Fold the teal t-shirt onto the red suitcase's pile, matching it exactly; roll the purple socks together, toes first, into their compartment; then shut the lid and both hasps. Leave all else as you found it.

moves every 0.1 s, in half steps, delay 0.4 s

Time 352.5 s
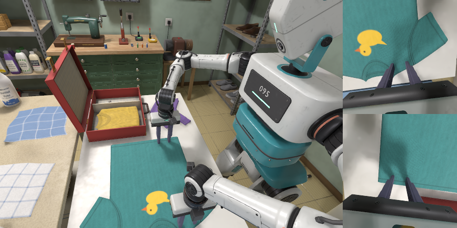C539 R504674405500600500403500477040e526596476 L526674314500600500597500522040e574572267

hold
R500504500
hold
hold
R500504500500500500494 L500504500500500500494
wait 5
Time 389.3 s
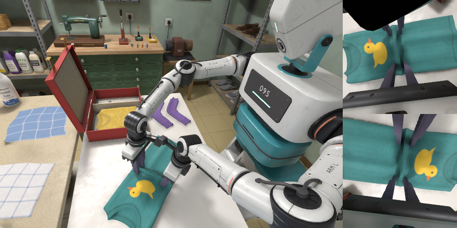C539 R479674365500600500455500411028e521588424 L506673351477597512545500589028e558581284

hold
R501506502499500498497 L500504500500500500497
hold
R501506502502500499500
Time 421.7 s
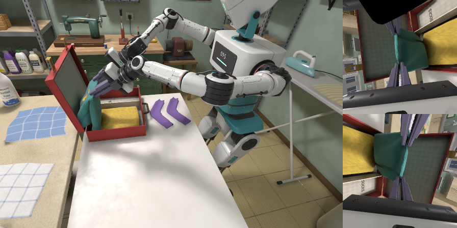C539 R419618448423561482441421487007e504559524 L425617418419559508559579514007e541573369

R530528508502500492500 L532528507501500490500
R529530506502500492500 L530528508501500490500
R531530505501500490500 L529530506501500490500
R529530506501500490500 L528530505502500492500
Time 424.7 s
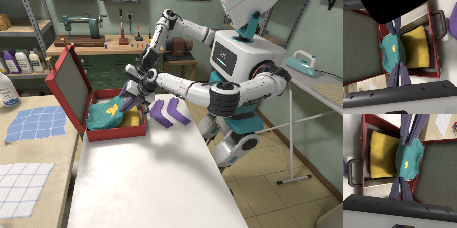C539 R446644454443581487421441482007e504562530 L452643424439578513579559518007e545578362

R518520503502500492500 L519518505500500493500
R518518503502500492500 L517518506500500493500
R518516503501500495500 L516518504500500493500
R516516504501500495500 L517518502501500495500
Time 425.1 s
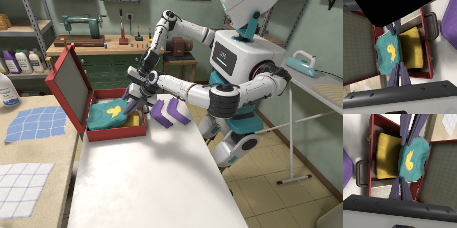C539 R450648455447584488418445481007e503563531 L457647425443581514582554519007e545579361

R514516504501500495500 L515516503501500495500
R513516502501500495500 L514514504501500495500
R513514502501500495500 L514514504501500495500
R513514502501500495500 L513514502501500495500
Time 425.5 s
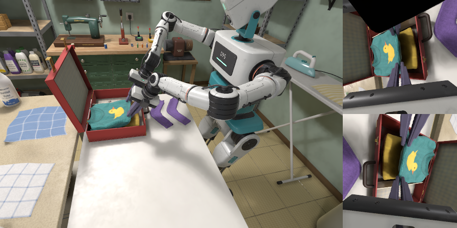C539 R454652456451587489416450480006e503564531 L460651426447584514584550519007e545580361

R511512503501500495500e500498496 L510512501501500495500
R511512503500500496500 L508512502501500495500
R508510502500500496500 L508512502
R508512502501500495500 L508510502500500496500
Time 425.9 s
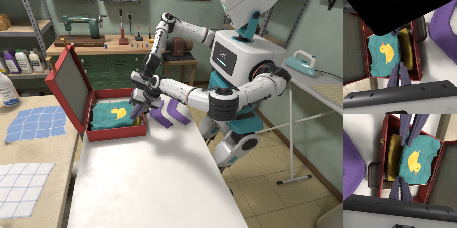C539 R457655457455589490414454480006e503566531 L464655427450585515586547520007e545582361

L505506501
R503502501
L500500500
hold
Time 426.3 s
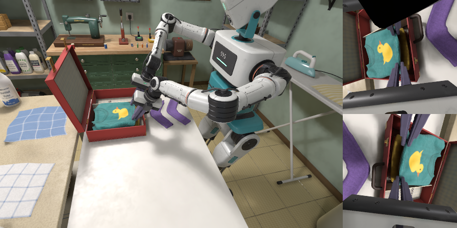C539 R459658457458590490412457480006e502566530 L466657427453587516588543520007e545583361

hold
hold
hold
hold
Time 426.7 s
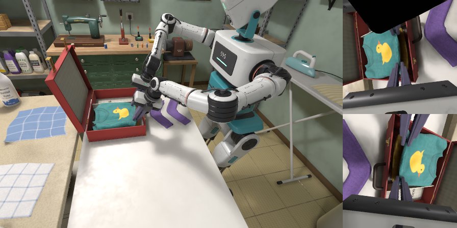C539 R460659457459591491412458479006e502566530 L466658427455588516588542520007e545583361

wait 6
R503502501 L503502501
R505502501 L505502501502500499500
R505502501501500497500 L505502501
R505502501 L506502503501500497500
R506504503 L506504503
L505502501
R504502502 L504502500
hold
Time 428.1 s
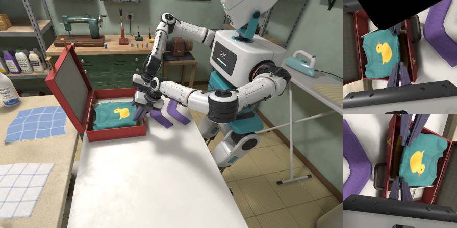C539 R460659458460591491411459479006e502566530 L467658428455588517589542521007e545583360

hold
R500500500
hold
hold
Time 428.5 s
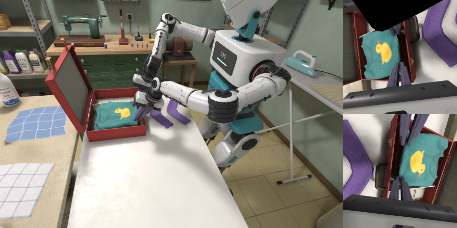C539 R461660458460591491411459479007e502566531 L468659428456588516589541520007e545583360

hold
R500500500499500498505 L501500502500500500505
hold
R500500500500500500508 L500500500500500500508
hold
L500498500
L500498500
hold
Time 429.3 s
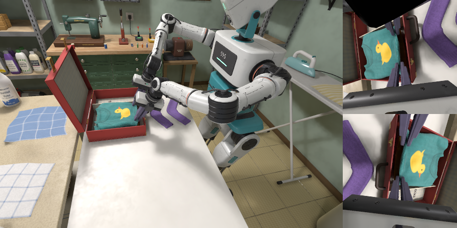C539 R461659458460591491411459480007e502566531 L468659428456588516589541521007e545583360

hold
R500498500500500500508 L500500500500500500507
L500498500
R503494501 L502496499
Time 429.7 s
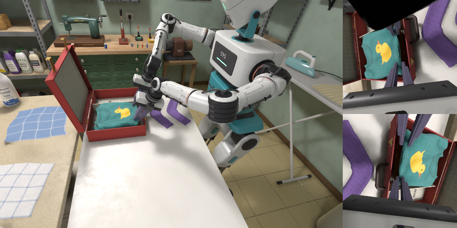C539 R461659458460591491411459480012e502566531 L468659428456588516589541521015e545583360

R505492501 L503492498
R505486501 L507486496
R508478502 L511480496
R513472502 L516474496
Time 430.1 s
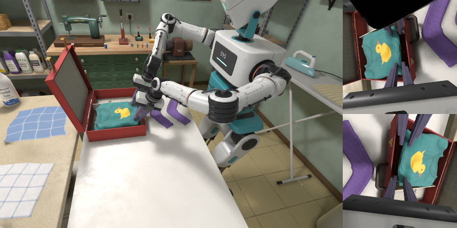C539 R461659458460591491411459479023e502566531 L468659428456588516589541521022e545583360

R515466503 L518468495
R516460504 L517462493
R519458505 L518458492e512474489
R515466503 L518468495e509476492
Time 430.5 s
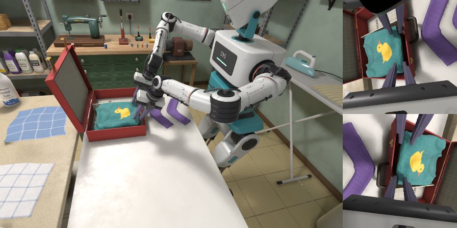C539 R463656458460591491411459480023e503565532 L470656427455588516589541521022e546581359

L510486497
hold
hold
hold
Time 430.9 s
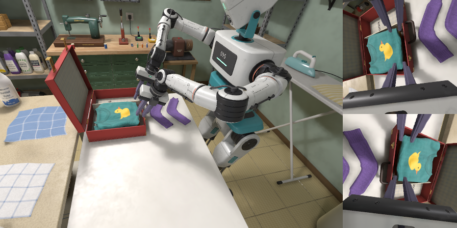C539 R466648459460591491411459480023e505560535 L474647426455588517589541521022e549577356

R476500498500500500497 L478500494501502502497
R451500496499500503495e498504492 L455500486502502503495
R445500492498498504500e497506490 L446502482502502503500
R448500493496498505500e496510498 L449500483501502506500
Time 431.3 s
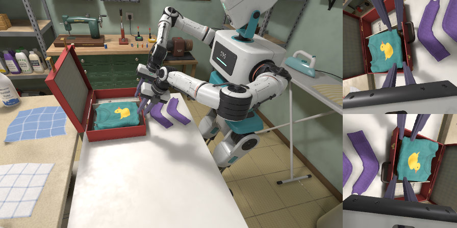C539 R467646459460591491411459480023e505559536 L475646425456588516589541521022e550575355

R450500494496498505500e496512498 L453498486501500506500
R451500496496500505495 L454500487503500505495
R453500495496500505500 L455502489503502505500
R455500494497498506500 L456500488502502508500
